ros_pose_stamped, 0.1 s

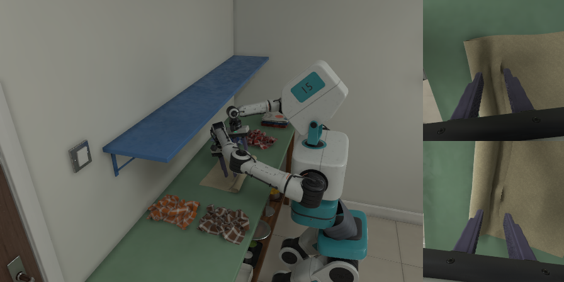R 472 -301 60, -23 0 -97, 97 0 -23, 38. L 471 -77 59, -22 0 -97, 97 0 -22, 38. Base. Camera -15 1346 999, 34 -83 -44, -93 -36 -4
right_pose: {position: {x: 0.4717, y: -0.3015, z: 0.0601}, orientation: {x: -0.702, y: -0.702, z: 0.082, w: 0.082}}
right_gripper: {position: 0.0380}
left_pose: {position: {x: 0.4714, y: -0.0770, z: 0.0587}, orientation: {x: -0.701, y: -0.704, z: 0.079, w: 0.081}}
left_gripper: {position: 0.0380}
base: {forward: 0.0000, left: 0.0000, turn_left: 0.000}

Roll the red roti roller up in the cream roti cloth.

right_pose: {position: {x: 0.4748, y: -0.3019, z: 0.0768}, orientation: {x: -0.703, y: -0.707, z: 0.054, w: 0.055}}
left_pose: {position: {x: 0.4737, y: -0.0762, z: 0.0759}, orientation: {x: -0.704, y: -0.706, z: 0.053, w: 0.055}}
base: {forward: 0.0000, left: -0.0001, turn_left: 0.000}
